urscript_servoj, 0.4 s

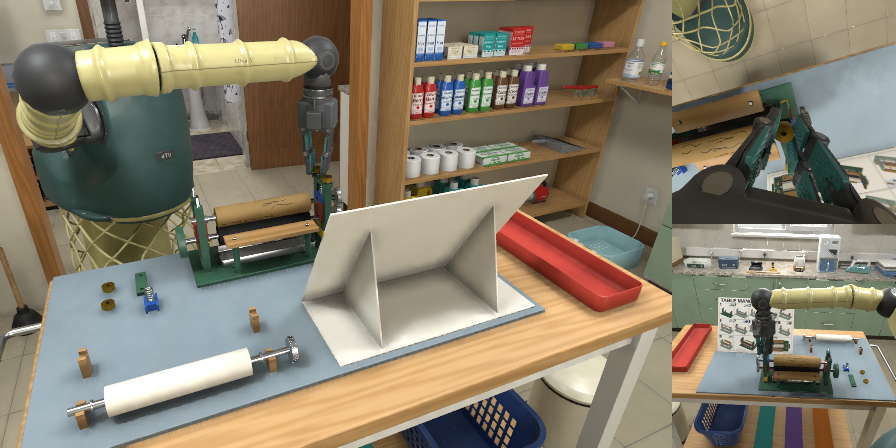R joints 113 22 81 92 -69 -90 -50, 735 52 1066, -1 -1 -100, 88 48 -1, 20. Torso joints 555. Base. Camera 1389 -724 1439, -54 70 -46, 79 61 0
servoj([1.9738, 0.3761, 1.4121, 1.6070, -1.1973, -1.5689, -0.8778])
rq_move(209)
set_torso([0.555])
set_base([0.000, 0.000, 0.0000])

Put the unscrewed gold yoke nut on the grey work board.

servoj([1.9140, 0.3787, 1.4919, 1.6044, -1.2522, -1.6243, -1.7088])
rq_move(215)
set_base([0.000, 0.000, 0.0001])
